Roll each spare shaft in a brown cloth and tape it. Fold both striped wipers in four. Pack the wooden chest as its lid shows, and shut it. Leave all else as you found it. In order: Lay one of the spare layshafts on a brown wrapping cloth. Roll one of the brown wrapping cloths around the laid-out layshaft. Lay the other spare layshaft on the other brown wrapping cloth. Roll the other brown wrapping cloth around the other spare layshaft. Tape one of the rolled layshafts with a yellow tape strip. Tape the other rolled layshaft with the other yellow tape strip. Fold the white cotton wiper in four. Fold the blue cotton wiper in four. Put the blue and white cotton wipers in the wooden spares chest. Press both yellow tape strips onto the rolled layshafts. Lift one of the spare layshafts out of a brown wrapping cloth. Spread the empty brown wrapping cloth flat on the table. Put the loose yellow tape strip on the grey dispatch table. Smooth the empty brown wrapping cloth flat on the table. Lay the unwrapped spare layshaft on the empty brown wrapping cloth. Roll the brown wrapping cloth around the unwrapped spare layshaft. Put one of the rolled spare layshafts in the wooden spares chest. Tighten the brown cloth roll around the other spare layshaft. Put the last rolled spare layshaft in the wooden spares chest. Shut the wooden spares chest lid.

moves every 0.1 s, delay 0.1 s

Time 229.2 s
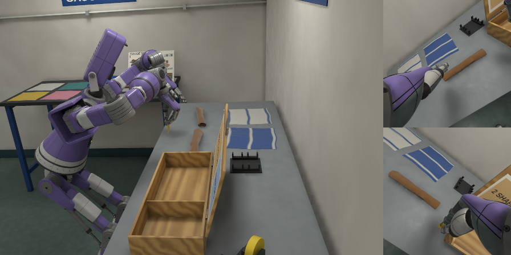C522 R462643632466594503594534491000t516542625i521552626m504544624r487547622e424603565 L456637701466594504406466508030t555396575i527357597m504346602r483355598e418604768

B495528500
B495526500
B495525500
B496523500
B496522499
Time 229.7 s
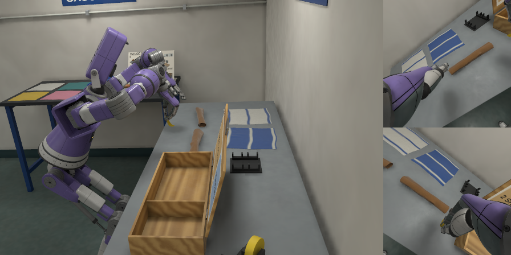C522 R461643645466594503594534491000t516542625i521552626m504544624r487547622e423603576 L454637714466594504406466508030t555396575i527357597m504346602r483355598e417604779

B497520499
B497518500
B497517500
B497515500
B498513500
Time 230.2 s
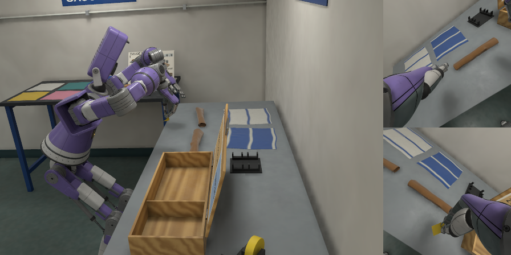C522 R460643654466594503594534491000t516542625i521552626m504544624r487547622e422603586 L454637723466594504406466508030t555396575i527357597m504346602r483355598e416604789

B498510500
B498508500
B499507500
B499505500
B500503500
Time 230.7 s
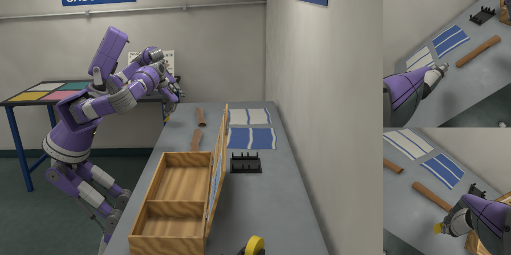C522 R459643659466594503594534491000t516542625i521552626m504544624r487547622e422603592 L453637728466594504406466508030t555396575i527357597m504346602r483355598e416604794

hold
hold
hold
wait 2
R502500501501498500500 L502503499500502499500
R505500502501496500500 L504507498499503497500
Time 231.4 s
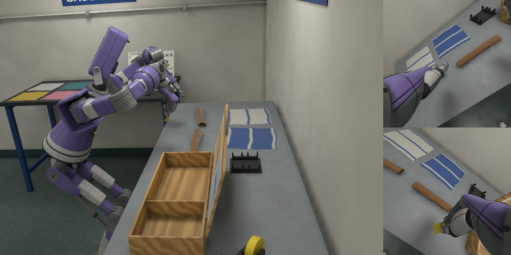C522 R460643660466594503594534491000t516542625i521552626m504544624r487547622e422603592 L453637728466594504406466508030t555396575i527357597m504346602r483355598e416604795

R509501503502494500500 L506513497498505495500
R512502504503493500500 L507517496497507493500
R514504505504490499500 L508521493497510492500
R515505505505489499500 L509523491497511491500
R515507505505488500500 L508526490496511490500
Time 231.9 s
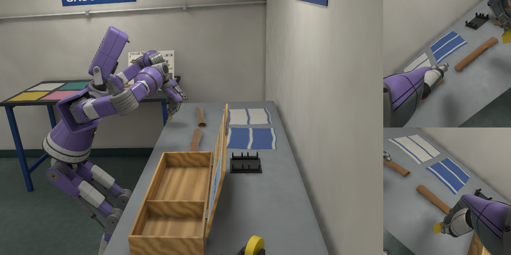C522 R464643661465594503594534503000t516542625i521552626m504544624r487547622e423606593 L457644727476597504405476519030t555396575i527357597m504346602r483355598e415608797

R515508505505489500500 L506526489496511490500
R515510506504489499500 L503526489496511490500
R515510505505488499500 L501527488496511490500
R515512505505488500500 L499527489496510491500
R515513505505489500500 L497527488495509491500e493512507
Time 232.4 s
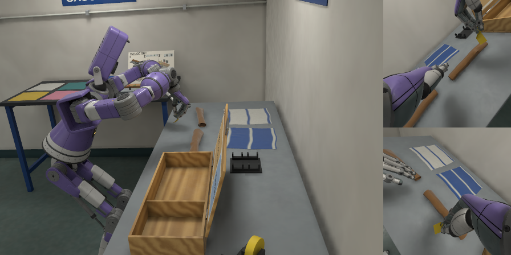C522 R472648665465594504591533526000t516542625i521552626m504544624r487547622e426612595 L461658721494600502408494539030t555396575i527357597m504346602r483355598e413616800

R514514505504489499500 L497527487495508492500
R513514505505489499500 L496526486494508492500
R514515505505488499500 L495527485494507493500
R514516505505488499500 L495526485495507493500
R514517504504490500500 L494525484495507494500
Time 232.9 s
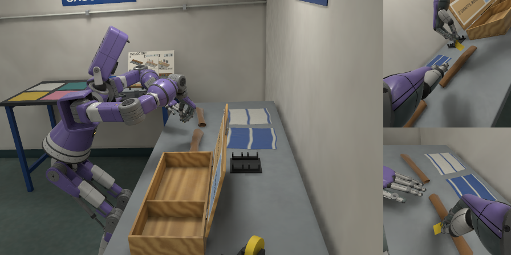C522 R479655667464593504583530546000t516542625i521552626m504544624r487547622e429619598 L460672714509599494415511552030t555396575i527357597m504346602r483355598e412623802

R513519504503493500500 L493525483495506494500
R512520504 L492524483495506494500
R511522503 L492524483495506494500
R508520503 L493520485496505495500
R507518502 L493518487497504495500
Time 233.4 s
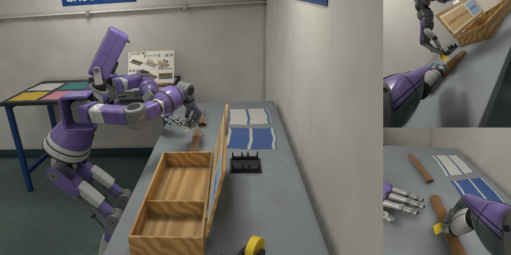C522 R486666670463593504578528556000t516542625i521552626m504544624r487547622e432626603 L457685704519597483424525560030t555396575i527357597m504346602r483355598e415633800

R505514502 L495513490497503496500e504509496
R504510501 L496510493498503498500
R502505501 L498505497499502499500
hold
hold
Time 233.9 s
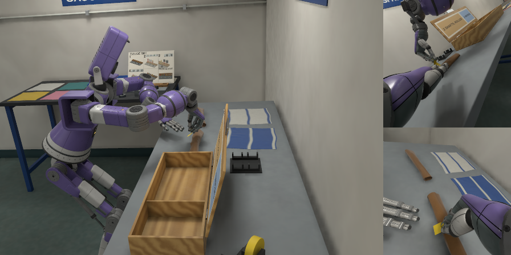C522 R488671671464593504578528556000t516542625i521552626m504544624r487547622e433628604 L455691700523595479429531563030t555396575i527357597m504346602r483355598e416636799

hold
R500501499
R500502500
R500504500
R499506500
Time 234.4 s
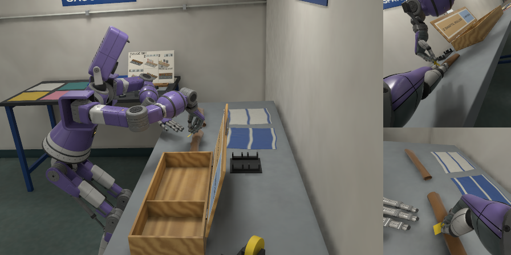C522 R488672671464593504578528556000t516542625i521552626m504544624r487547622e433628604 L455691700523595479429531563030t555396575i527357597m504346602r483355598e416636799

R499508500
R499508500
R500507500
R500507500
R500505500
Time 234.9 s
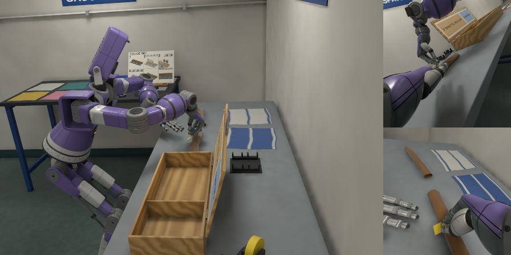C522 R488675671464593504578528556000t516542625i521552626m504544624r487547622e433630603 L455691700523595479429531563030t555396575i527357597m504346602r483355598e416636799

R500504500
hold
hold
hold
L500501498
L500502496
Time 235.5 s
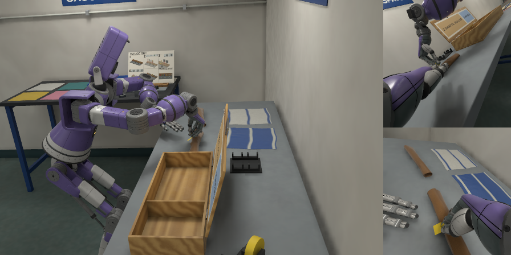C522 R488677671464593504578528556000t516542625i521552626m504544624r487547622e433631603 L455691700523595479429531563030t555396575i527357597m504346602r483355598e416636799

L500502493
L500503491
R501500500 L500503489
L501504487
R501501500 L502504487
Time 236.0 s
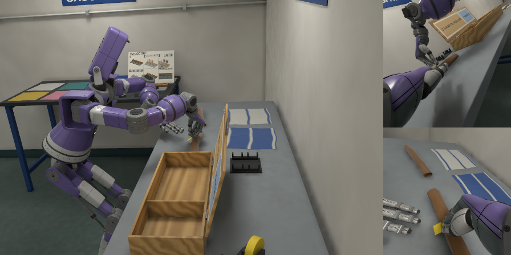C522 R488677671464593504578528556000t516542625i521552626m504544624r487547622e433631603 L455692696523595479429531563030t555396575i527357597m504346602r483355598e420638796

R501501500 L503504487
L504503488
R501500500 L504503487
L505503488500499500500
R501500500 L505503488
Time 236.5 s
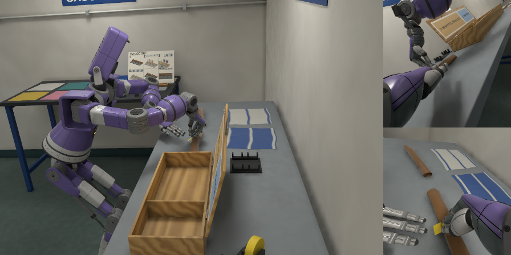C522 R488677671464593504578528556000t516542625i521552626m504544624r487547622e433631604 L457694689523595479429531563030t555396575i527357597m504346602r483355598e426641790

L507503488
R501501499 L508502489
R501501499 L508501490e509498489
Re500497500 L509500490
R501500500 L511501492
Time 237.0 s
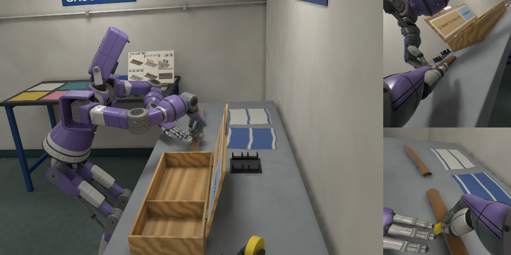C522 R489677671464593504578528556000t516542625i521552626m504544624r487547622e433631604 L461695684523595480428531562030t555396575i527357597m504346602r483355598e431643784

L511502493
L510504496
R501500500 L508505497
L505506499
L503505499
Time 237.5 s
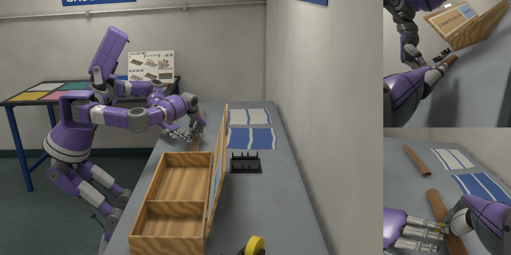C522 R489677670464593504578528556000t516542625i521552626m504544624r487547622e433630604 L466697681523595480428531563030t555396575i527357597m504346602r483355598e433643780

hold
hold
hold
hold
L501501500
L502502500r499501500
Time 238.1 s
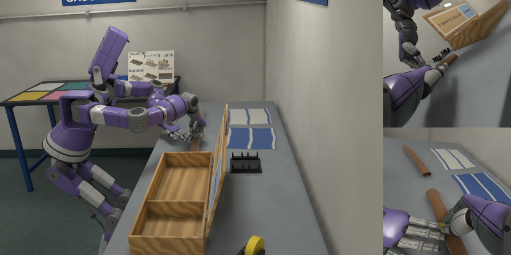C522 R489677671464593504578528556000t516542625i521552626m504544624r487547622e433630604 L467698681523595480428531562030t555396575i527357597m504346602r483355597e433643780

L502503500
L502503500
hold
hold
L500501500
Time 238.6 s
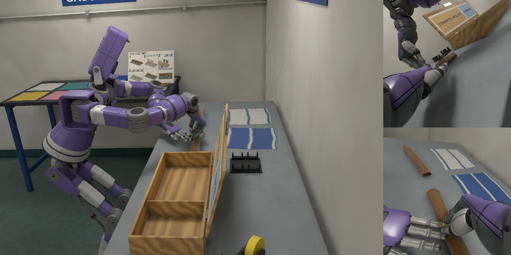C522 R489677670464593504578528556000t516542625i521552626m504544624r487547622e433630604 L467699681523595480428531562030t555396575i527357597m504346602r482355597e433644780

hold
Lr500501502
L500501499
L501502499
L501503499
L501504499
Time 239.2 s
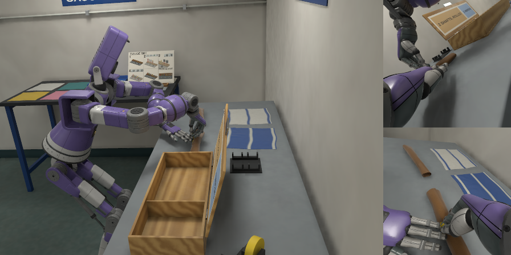C522 R489677670464593504578528556000t516542625i521552626m504544624r487547622e433630604 L468699680524595479428531562030t555396575i527357597m504346602r483355597e433644780

hold
hold
Lr499502503
hold
Lr499503503
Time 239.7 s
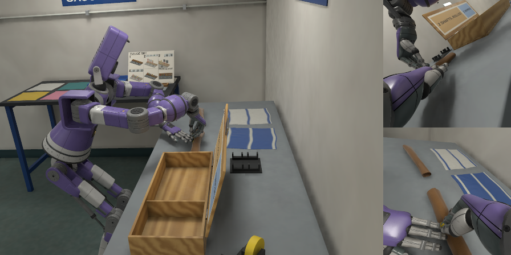C522 R489677670464593504578528556000t516542625i521552626m504544624r487547622e433630604 L468700680524595479428532562030t555396575i527357597m504346602r483354597e433645779

R501500500 Lr499501501
R503500500
R505500500 Lr499501501
R506500500 Lr499501500
R507499500
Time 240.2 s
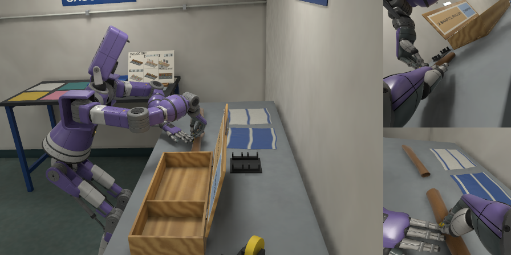C522 R491677670464593505578528556000t516542625i521552626m504544624r487547622e434630605 L468700680524595480428531562030t555396575i527357597m504346602r482355598e433645779

R509499499 Lr499501501
R510500499500500502500 Lr500502502
R510501499500500503500 Lr501500500
R509501500501500503500e507508514 Lr501499499
R506501499501500503500e504516512
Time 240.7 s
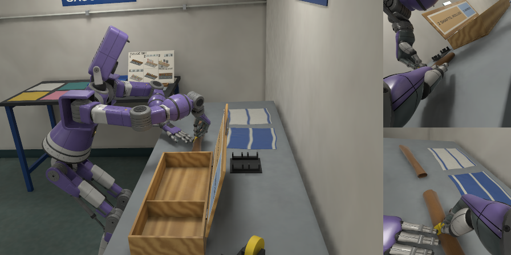C522 R495677670461592505577530556000t516542625i521552626m504544624r487547622e436630610 L468700680523595480428531562030t555396575i527357597m504346602r482357599e433645779

Re503514508
R501501499500500501500
hold
R500500500
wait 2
L499499500
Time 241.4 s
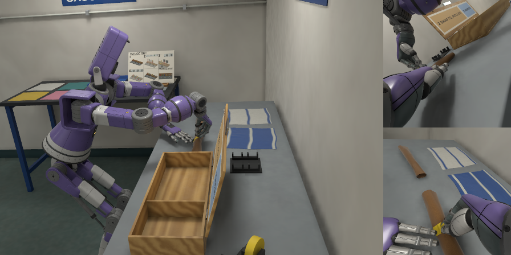C522 R496677670458591505576532556000t516542625i521552626m504544624r487547622e437635613 L468700680523595480428531562030t555396575i527357597m504346602r482355597e434645779

L499498500
L499497500
L500496501
L500494501
L500494501
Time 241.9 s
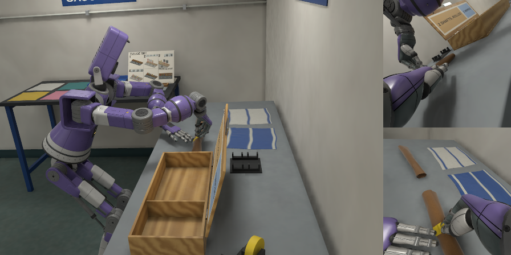C522 R496677670458591505576532556000t516542625i521552626m504544624r487547622e437635613 L467698680523595480428531563030t555396575i527357597m504346602r482355597e433644780

L500494500
L501494500
L501494500
L502494500
L503495500
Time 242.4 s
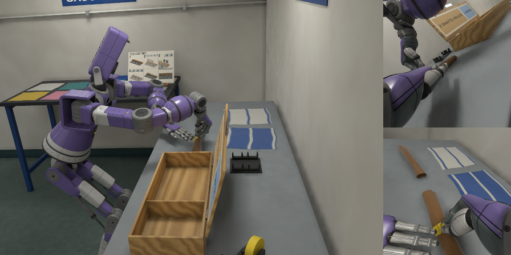C522 R496677670458591505576532556000t516542625i521552626m504544624r487547622e437635613 L468695680523595480428531562030t555396575i527357597m504346602r482355597e434643780

L505496500e502493499
L505498500
L505501499500501500500
L504503499
L503504499
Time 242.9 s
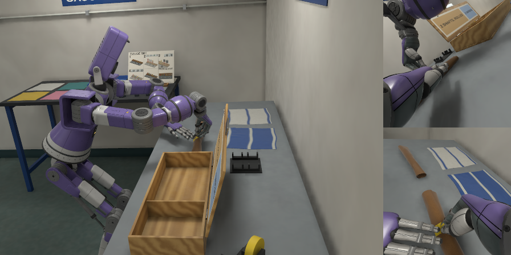C522 R496677670458591505576532556000t516542625i521552626m504544624r487547622e437635613 L470694680523595479429531563030t555396575i527357597m504346602r482355597e434640780

L501504500
L500503500
hold
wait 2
Rt502528486i498482492m501496497r500502500
Rt501512494i499494497m500506500r500508500
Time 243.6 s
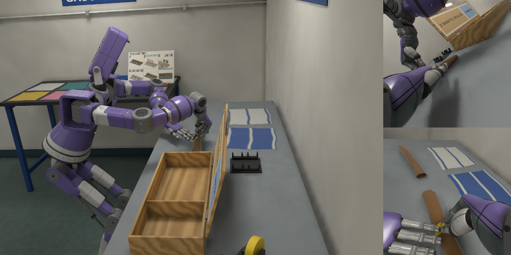C522 R496677670458591505576532556000t516542625i521552626m504544624r487547622e437635613 L470696680523595479429531563030t555396575i527357597m504346602r482355597e434641780

Rt499493499i500508500m500513501r500515500
Rt498487500i499513500m499517501r500518501
Rt498483501i499513499m500516501r500511500
Rt499489501i499510498m500517501r500505500
Rt500496500m500513500
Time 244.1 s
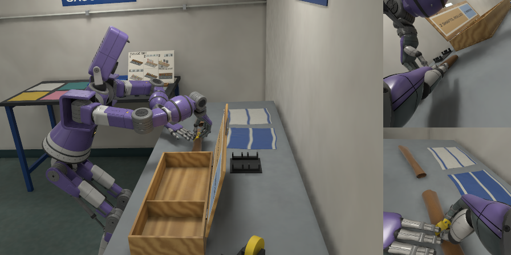C522 R496677670458591505576532556023t515528624i521567625m504563624r487565622e437635613 L470696680523595479429531563030t555396575i527357597m504346602r482355597e434641780

Rm500510501
Rt500501500
Ri500497501m500498501
Ri500496501m500494500 L500501500
Rm500494500
R500499500m500496500
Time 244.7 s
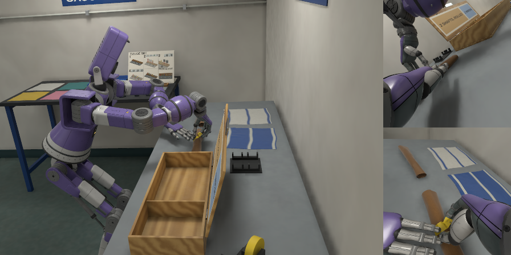C522 R496677670458591505576532556026t515528624i521568625m504570625r487565622e437635613 L470696680523595479429531563030t555396575i527357597m504346602r482355597e434641780

hold
L500501500
hold
hold
hold
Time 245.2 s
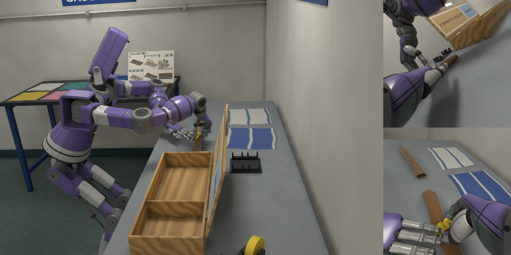C522 R496677670458591505576532556023t515528624i521566625m504566625r487565622e437635613 L470696680523595479429531563030t555396575i527357597m504346602r482355597e434642779

R500500500499501501500 L500499500
R501500500498502502500 L500498500
R501500500497503503500 L500497500
R501499500496504504500 L500497500
R502499500495506505500 L500496500
R502500500494506506500 L500495500
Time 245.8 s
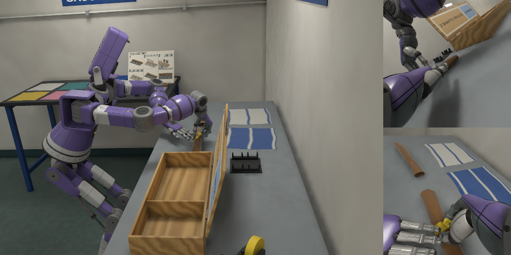C522 R497677670455589503577537552023t515528624i521566625m504566625r487565622e438633616 L470695680523595479429531563030t555396575i527357597m504346602r482355597e434641780

R502500501495506505500 L501495500
R502499501496505504500 L503496500
R501500500496504504500 L504497499
R501501500497503503500 L505498499
L505500499
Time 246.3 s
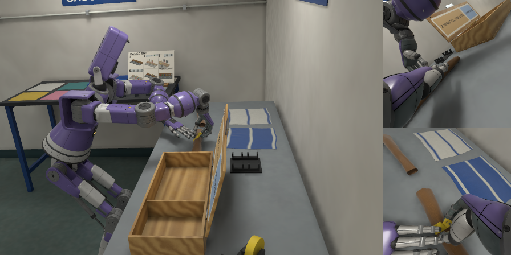C522 R497677670448585500578548540023t515528624i521566625m504566625r487566622e440630623 L471693680523595479429531563030t555396575i527357597m504346602r482355597e435640780

L505500499
L504502499m500500499
L503503499
L502504500m500499499
Rt501499500 L501503500m500499500
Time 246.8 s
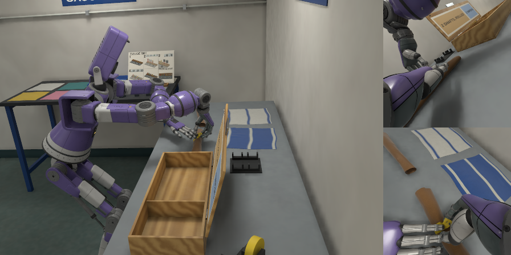C522 R497677670447585500578549539022t515529624i521566625m504566625r487566622e440630624 L474694680523595479429531563029t555396575i527357597m504347602r482355597e435640779

L500503500
hold
L500501500m500499498
hold
hold
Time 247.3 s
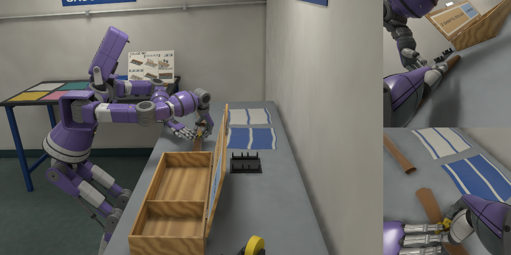C522 R497677670447585500578549539023t515528624i521566625m504566625r487566622e440630624 L474695680523595479429531563030t555396575i527357597m504346602r482355597e435641779

Lm500499498
Lm500499498
L500501500
L500502500m500497496
L500503500
L501503500m500497495
R501500500 Lm500498496
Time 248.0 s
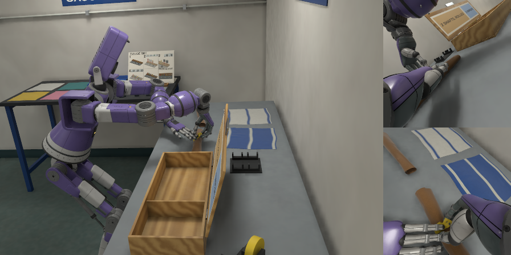C522 R497677670447585500578549539023t515528624i521566625m504566625r487566622e440630624 L474695680523595479429531563029t555396575i527357597m504347603r482355597e435641779

R503501499 Lm500498495
R505503498
R507504497500501500500 Lm500498496
R507505496499502499500 Lm500501501
R506504497498504498500 Lm500502504
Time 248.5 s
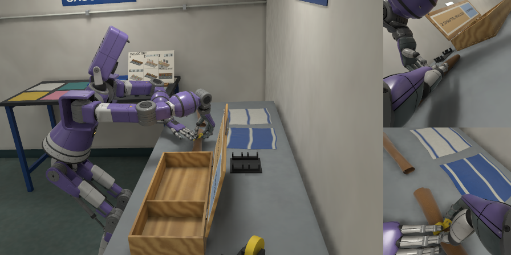C522 R499678670447585500578549539023t515528624i521566625m504566625r487566622e440630626 L474696680523595479429531563031t555396575i527357597m505345598r482355597e435641779

R504504498497505498500
R504503499497506498500i501499500 Lr500501502
R503503499498506498500
R502502499498505498500 Lr500502502
R500501499498504498500 Lr500501501
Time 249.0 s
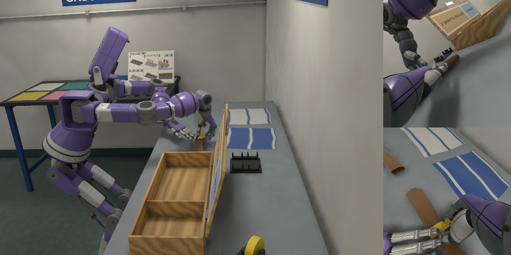C522 R502680669450586502583548530023t515528624i521565625m504566625r487566622e440630626 L474696680523595479429531563030t555396575i527357597m505347602r482354597e435641779

R500500500499503499500
R500500500499503499500i499500500 Lr500502502
L500501500
R500500500500500500500
hold
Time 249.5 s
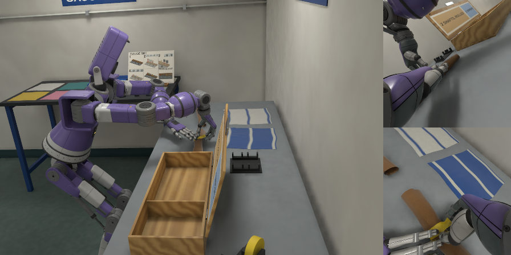C522 R502680669452588502585546524023t515528624i521565625m504565625r487566622e440630624 L474696680523595479429531563030t555396575i527357597m505347602r482355597e435641779

Lr501502502
R501500500
R501500500499502500500
R502500501499503499500
R503500502498504499500
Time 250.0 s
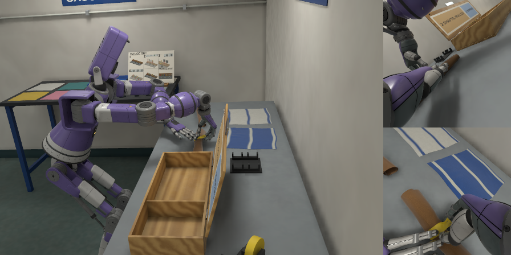C522 R502680669452588503586547523022t515528624i521565625m504565625r487566622e440630624 L474696680523595479429531563030t555396575i527357597m505347602r483355598e435641779

R503501502497505498500i500501500
R503502502497507498500 Lr500501501
R503502501497508498500
R503502502497508498500 Lr500500501
R502503502498507498500
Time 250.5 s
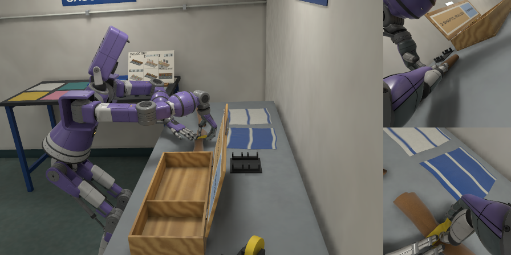C522 R504681670455589504589544511023t515528624i521566625m504566625r487566622e440630625 L474696680523595479429531563030t555396575i527357597m505347602r483356598e435641779

R502505501498507498500 Lr499500500
R501506500498505499500 Lr500499499
R500505501499504499500
R500503501 Lr500500499
R500501500500502500500t499500500i500499500
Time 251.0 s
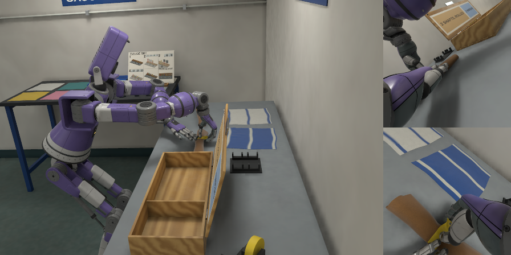C522 R504683670458591506591542501023t515528624i521566625m504566625r487566622e440630625 L474696680523595479429531563030t555396575i527357597m505347602r483355597e435641778

R500501500
hold
hold
R500502500
R501503500t500501500
hold
